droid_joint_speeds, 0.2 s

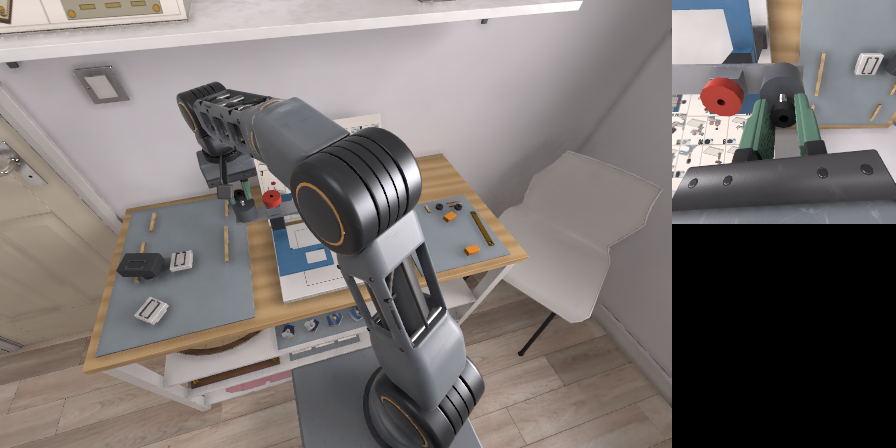R joints -28 25 79 0 76 -162, 501 235 312, 0 0 -100, -17 98 0, 23. Torso joints 494. Base. Head -15 50. Camera 14 146 738, 62 -17 -77, -26 -97 0

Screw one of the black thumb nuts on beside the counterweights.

[0.00, -0.01, 0.02, 0.00, -0.02, 0.00, 0.99, 0.000, 0.000, 0.000, 0.00, 0.00, 0.00]
